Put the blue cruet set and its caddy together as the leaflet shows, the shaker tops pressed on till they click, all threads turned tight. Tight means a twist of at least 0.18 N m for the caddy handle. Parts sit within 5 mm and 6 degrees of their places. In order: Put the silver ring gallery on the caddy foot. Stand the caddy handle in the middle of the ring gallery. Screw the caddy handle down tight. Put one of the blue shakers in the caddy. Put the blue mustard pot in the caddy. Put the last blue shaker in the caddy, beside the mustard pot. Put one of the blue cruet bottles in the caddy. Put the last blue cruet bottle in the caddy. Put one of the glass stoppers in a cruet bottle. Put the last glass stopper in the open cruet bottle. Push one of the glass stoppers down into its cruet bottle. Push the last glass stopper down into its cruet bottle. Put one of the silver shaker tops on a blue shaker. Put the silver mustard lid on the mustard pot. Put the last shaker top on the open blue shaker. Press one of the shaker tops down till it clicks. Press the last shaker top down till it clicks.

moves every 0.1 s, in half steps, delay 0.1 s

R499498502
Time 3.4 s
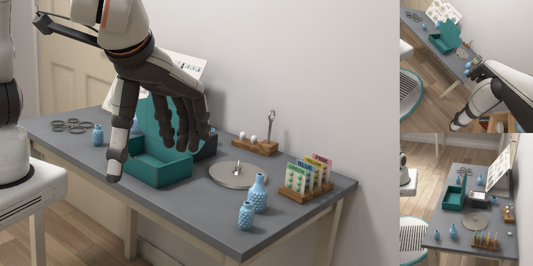C520 R482572422500600500548500588136t521485675i530648677m506649678r482650673l460647646e408492471

R499504502
R499518502e500518500
R499536504e500536500
R499546504e500544500
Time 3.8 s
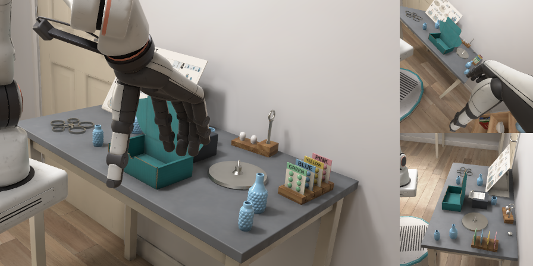C520 R482576422500600500548500588136t521485675i530648677m506649678r482650673l460647646e408493470

R499546502e500542500
R499544502e500542500
R499538502e499542502
R499524504e499538502
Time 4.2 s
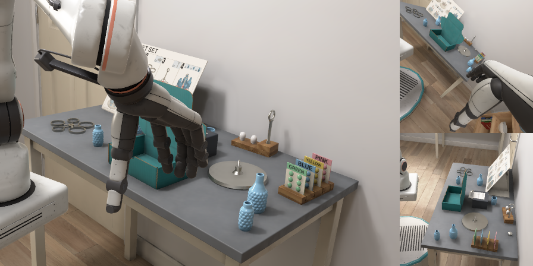C520 R482585422500600500548500588136t521485675i530648677m506649678r482650673l460647646e408503470

hold
R499500502
hold
hold
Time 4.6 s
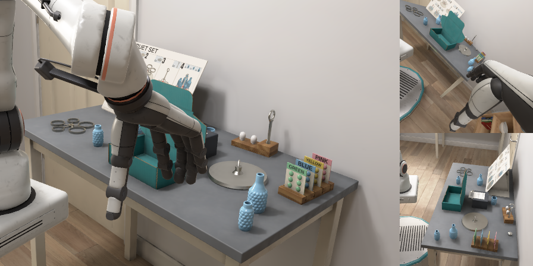C520 R482588422500600500548500588136t521485675i530648677m506649678r482650673l460647646e408507471

hold
B502500498
B511501487
B526502469
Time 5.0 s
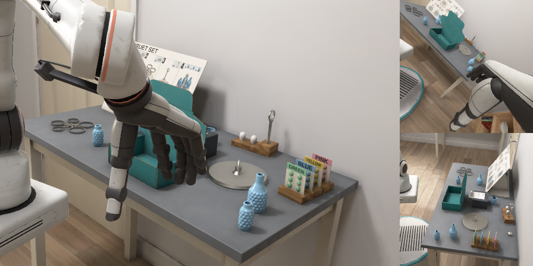C520 R482588422500600500549500587136t521485675i530648677m506649678r482650673l460647646e408507471

B541502453
B549502444
B550502442
B542501450
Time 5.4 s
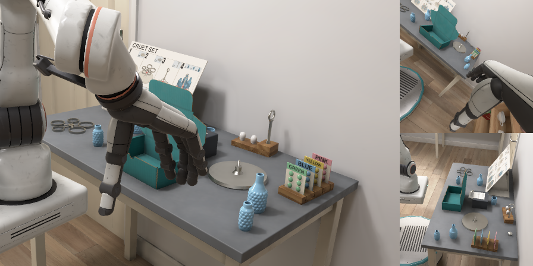C520 R481588425500600500561500579136t521484675i530648677m506649678r482650673l460647646e414507482

B530501464
B514501482
hold
hold
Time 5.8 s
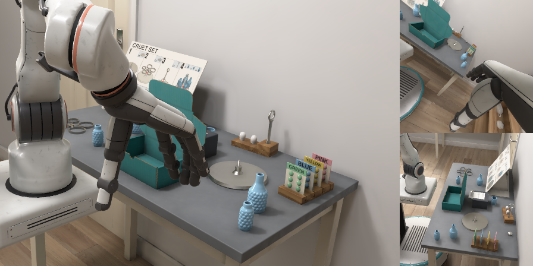C520 R481588426500600500568500573136t521484675i530648677m506649678r482650673l460647646e420507490

hold
hold
hold
Ri499500500m500495500
